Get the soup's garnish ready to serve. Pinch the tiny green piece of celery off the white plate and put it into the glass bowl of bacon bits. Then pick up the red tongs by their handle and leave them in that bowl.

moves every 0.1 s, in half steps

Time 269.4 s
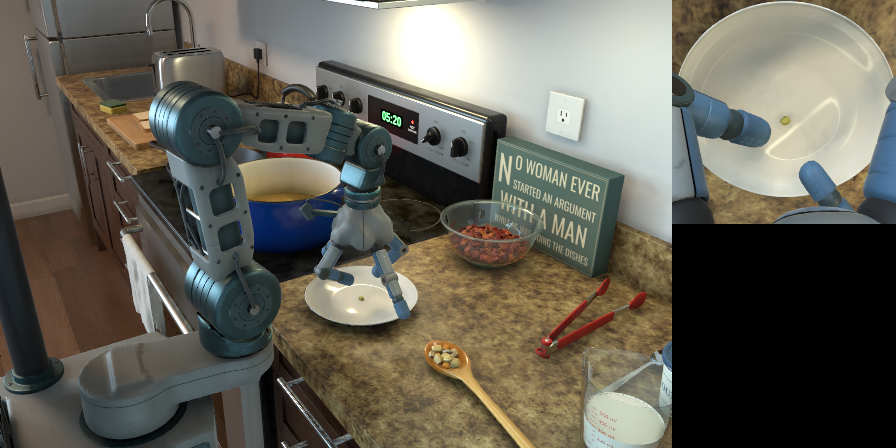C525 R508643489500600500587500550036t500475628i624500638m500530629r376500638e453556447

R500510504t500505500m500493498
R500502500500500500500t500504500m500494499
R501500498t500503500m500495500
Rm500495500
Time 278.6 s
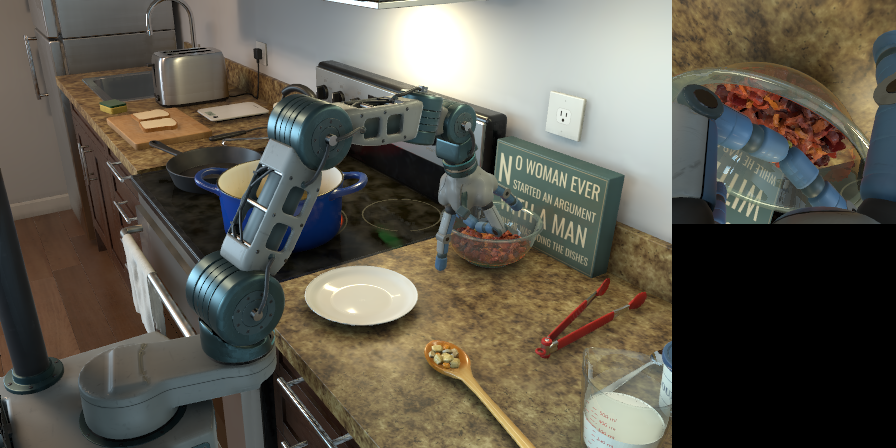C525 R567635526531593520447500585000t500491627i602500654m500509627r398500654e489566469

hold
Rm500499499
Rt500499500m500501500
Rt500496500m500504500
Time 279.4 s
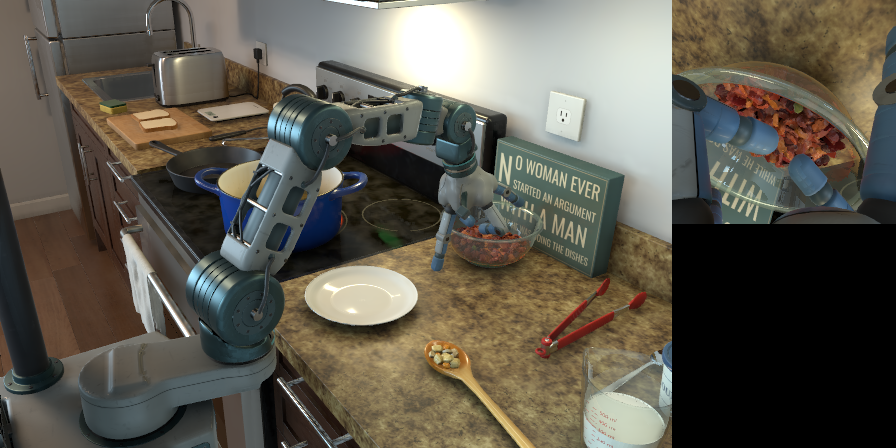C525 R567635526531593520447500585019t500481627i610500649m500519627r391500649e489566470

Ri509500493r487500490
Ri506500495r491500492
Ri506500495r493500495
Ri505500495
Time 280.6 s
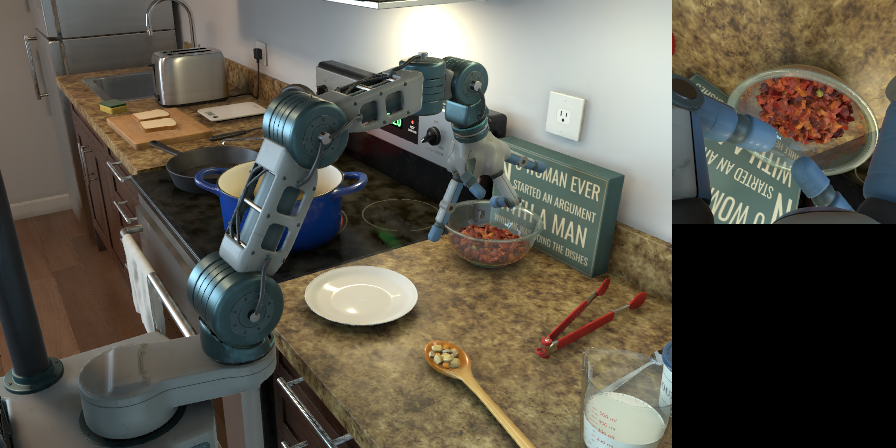C525 R569616514531593517457498590024t500479628i624500638m500522627r376500638e488564465

R544484415502526510500
R544494415500526509500
R545502413501528507500
R546508415500528509500
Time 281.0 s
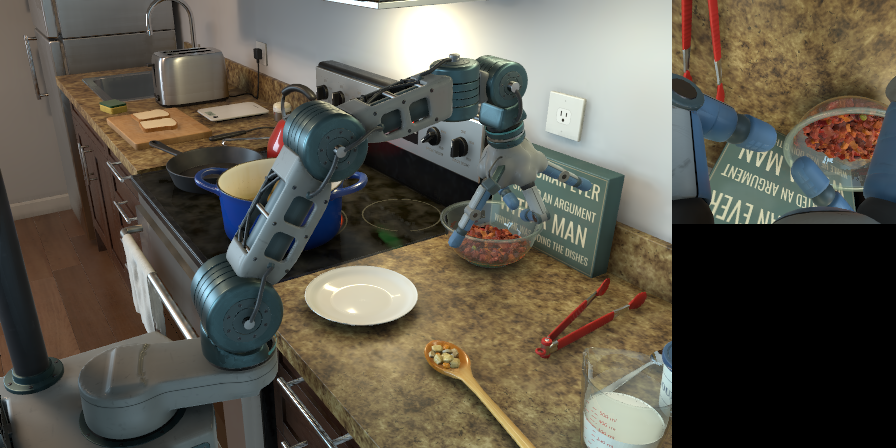C525 R579615495528595512476494597024t500479628i624500638m500522627r376500638e494566459

R546512415500526509500
R544520417499524508500
R541526418499524508500
R540532424499524506500
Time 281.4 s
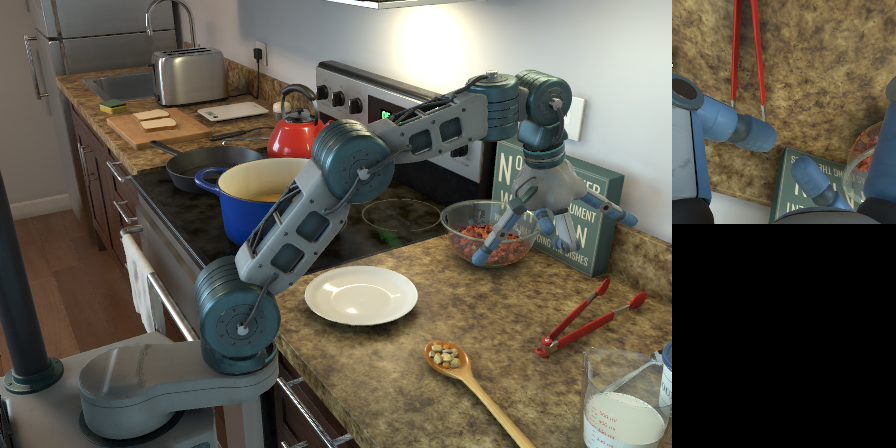C525 R588620477523597507495494600024t500479628i624500638m500522627r376500638e504572454

R540536430499522506500
R531530446499518506500
R520522461498512504500
R510510478499506502500
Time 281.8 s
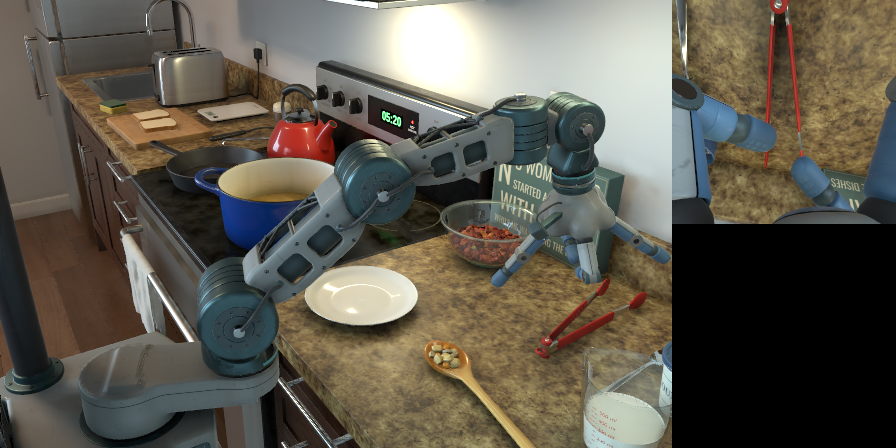C525 R593626466520598504507495600024t500479628i624500638m500522627r376500638e511578450

R502502495500502500500
hold
hold
Rm500500501
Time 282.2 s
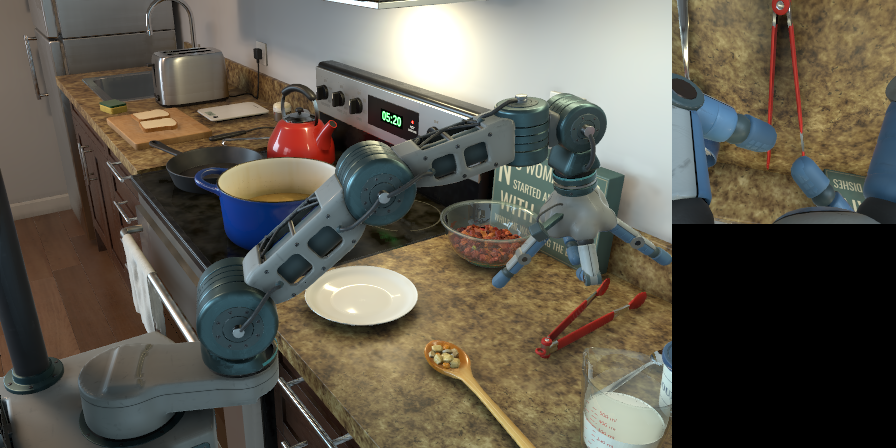C525 R594626466520598504507494600024t500479628i624500638m500522627r376500638e511578450

Rt500493510i496500503m500507511r504500503
Rt500473526i486500511m500528528r514500511
Rt500449530i476500516m500555531r524500516
Rt500441520i474500516m500564520r526500516
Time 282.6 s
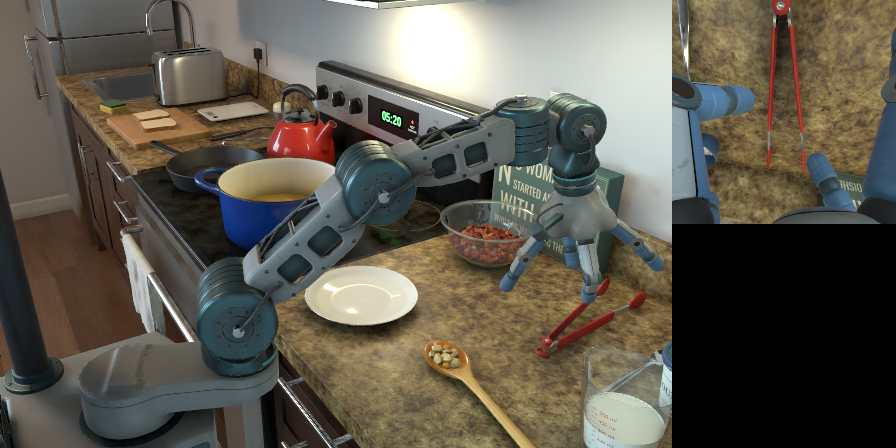C525 R594626466520598504507494600072t500454653i613500647m500545652r387500647e511578450

Rt500453505r520500511
Rm500526497r511500505
hold
hold
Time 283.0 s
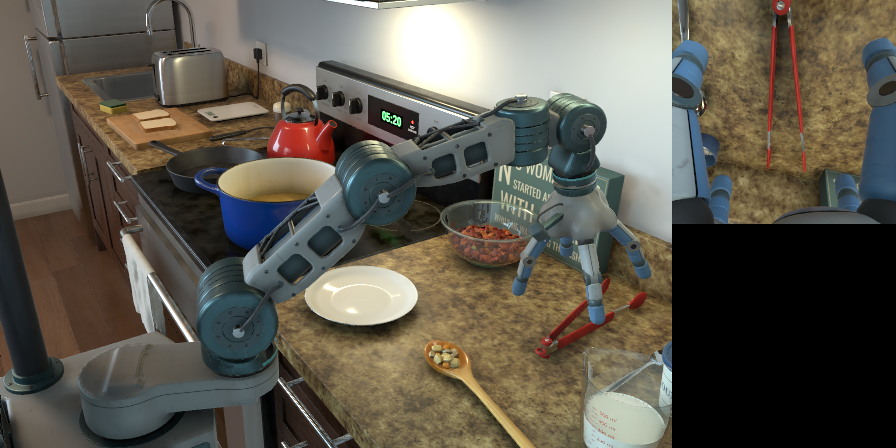C525 R594625466520598504507494600161t500407658i595500657m500592658r407500657e511578450

R507514503t500505499i493500500m500495499r506500500
R513530506t500512500i487500500m500488500r512500500
R516542507500498500500m500488500r512500500
R515544506t500511500i489500500m500488500r511500500
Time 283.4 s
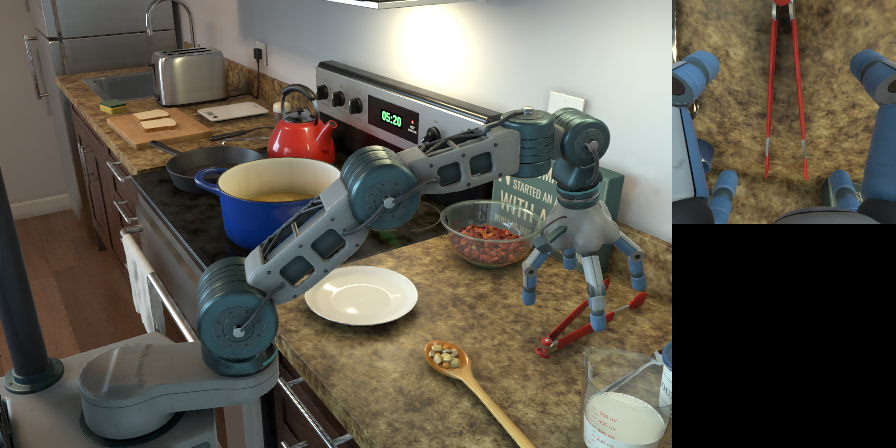C525 R596632467520598504507494600144t500418658i583500658m500582658r418500658e513580450

R512542503t500511500i489500500m500488500r511500500
R510538502t500511500i489500500m500488500r511500500
R508532501t500511500i489500500m500488500r511500500
R505526502t500511500i489500500m500489500r511500500
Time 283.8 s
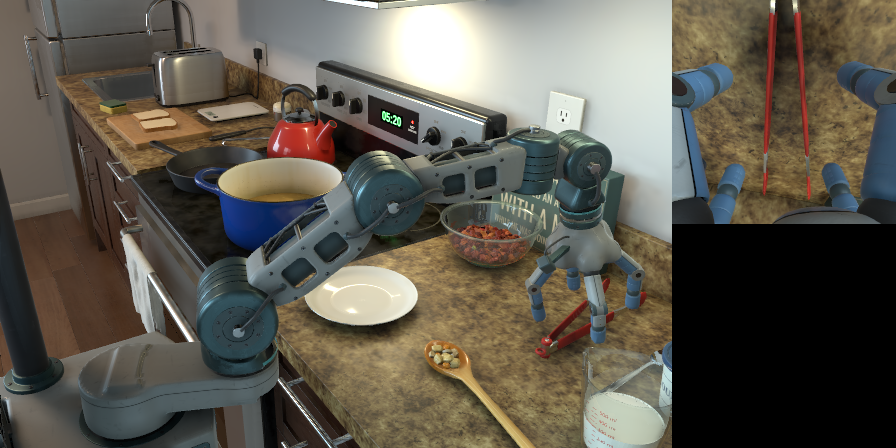C525 R598640467520598504506494600117t500432658i570500658m500568658r430500658e514582451

R504520502t500504500i490500500m500495500r510500500
R502514501t500504500i496500500m500495500r504500500
Rt500503500i496500500r504500500
Rt500505500i494500500m500493500r506500500
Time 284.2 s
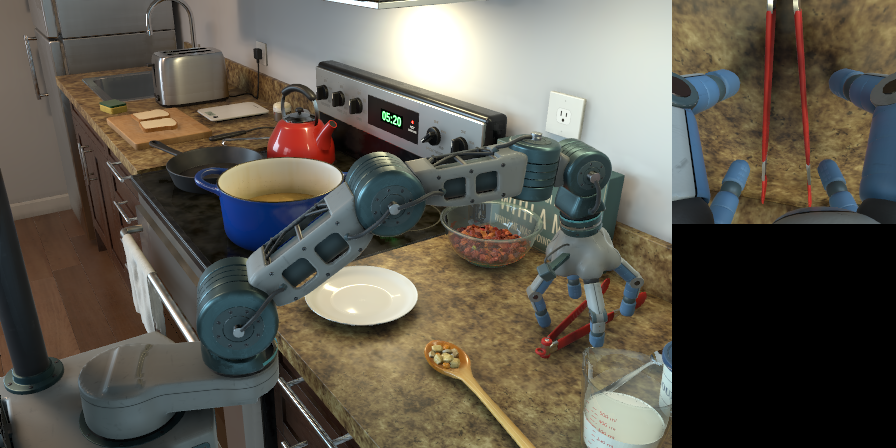C525 R599643468520598504506494600106t500438658i563500658m500562658r437500658e515583451

Rt500502500i498500500m500499500r502500500
Rt500505499i491500499m500491499r509500499
R500500500i495500500m500495500r505500500
R500502500t500505500m500495500r505500500
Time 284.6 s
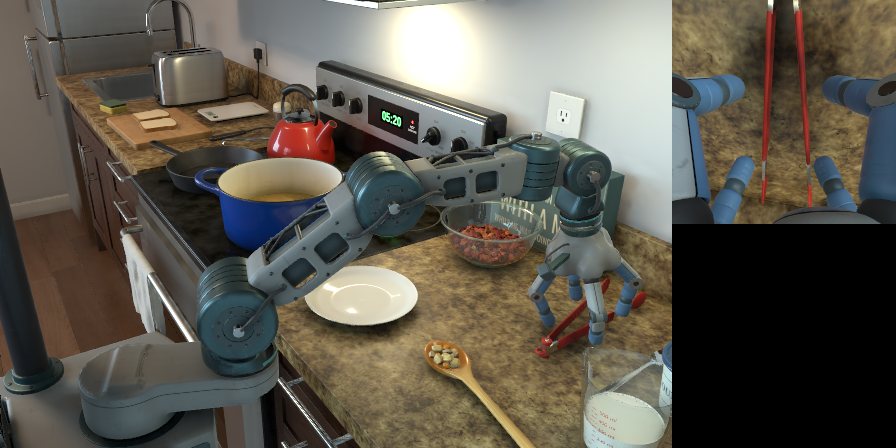C525 R599643468520598504506494600094t500443657i556500657m500555657r444500657e515582451

R500506500t500505500i495500500m500495500r505500500
R500506500t500505500i495500500m500495500r505500500
R500504500t500505500i495500500m500495500r505500500
R500504500t500505500i495500500m500495500r505500500e501502494
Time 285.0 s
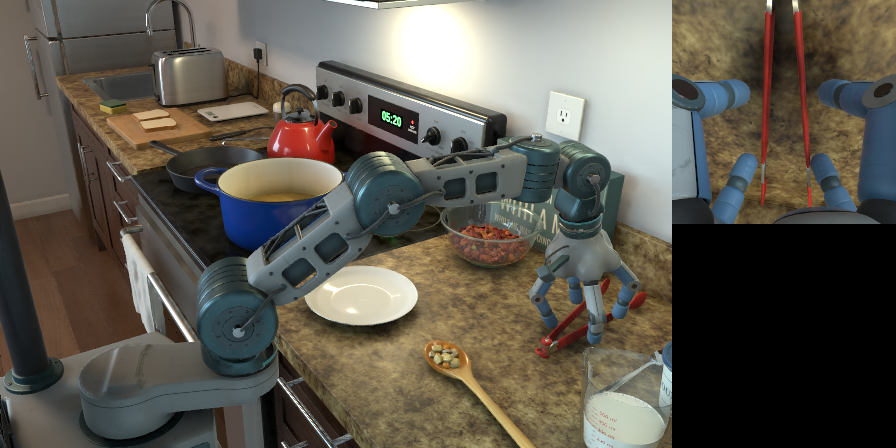C525 R599643468520598504506494600085t500448657i552500657m500551657r449500657e515582451

R500506500t500505500i495500500m500495500r505500500e501500494
Rt500505500i495500500m500495500r505500500e499500497
R502508501t500505500i495500500m500495500r505500500
R503510499t500505500i495500500m500495500r505500500
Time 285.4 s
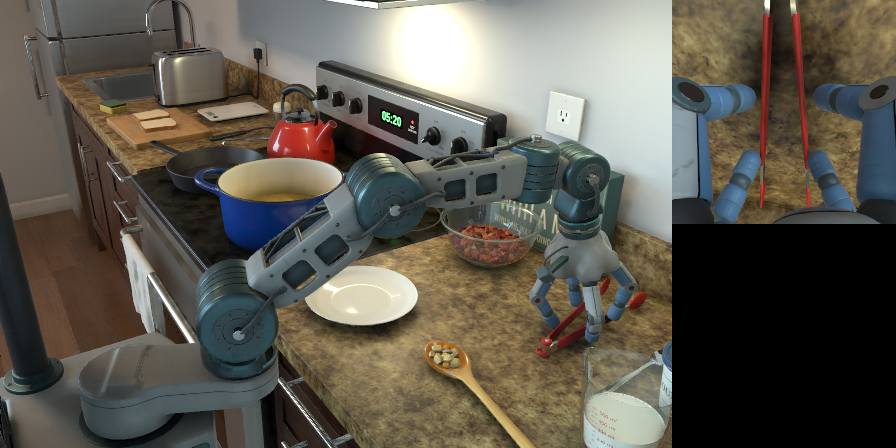C525 R598644468520598504506494600074t500454657i547500657m500546657r454500658e515583450

R503512499t500505500m500501500r505500500
R503514499t500505500i496500501r500500499
R504516500t500505500i496500501r499500500
R504516500t500505500
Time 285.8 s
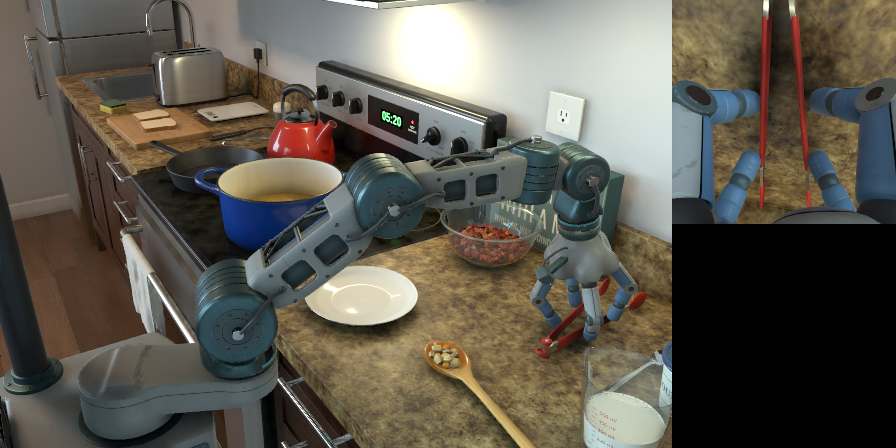C525 R598644468520598504507494600068t500461657i542500657m500547658r454500657e515583450

R504516500t500505500i497500501
Rt500499500i497500501
R506516501t500499500i497500501
Ri497500501
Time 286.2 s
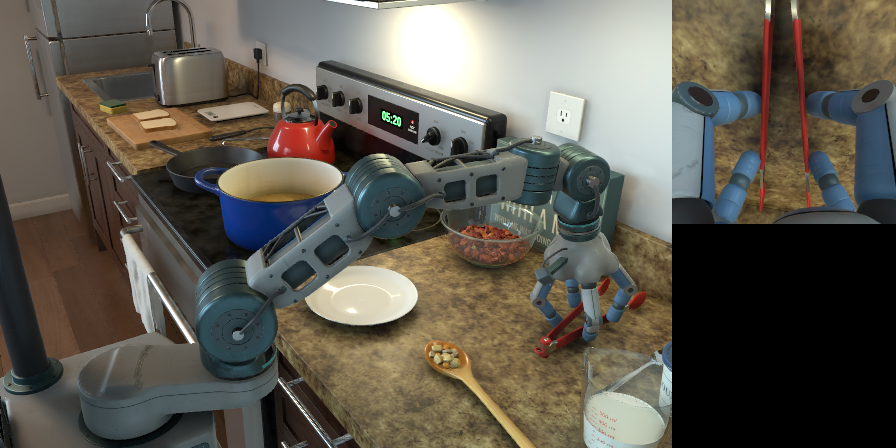C525 R598645467519598504507494600067t500462657i538500656m500547658r453500658e515583450

hold
Ri503500501m500499500
Rt500509497i489500497m500485496r516500496
Rt500519493i475500491m500470491r530500490
